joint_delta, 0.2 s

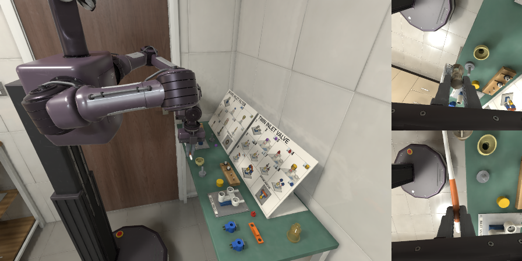R joints 100 4 -111 92 -69 13 79, 411 41 173, -7 0 -100, 98 16 -7, 9. L joints 99 67 -112 119 -58 11 -104, 409 183 194, 1 -40 -92, 92 37 -15, 19. Torso joints 861. Base. Camera 380 -691 701, 7 87 -49, 100 -8 0

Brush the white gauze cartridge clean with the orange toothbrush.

R501527500526500485513491 L492499509497496507573482 B500500500
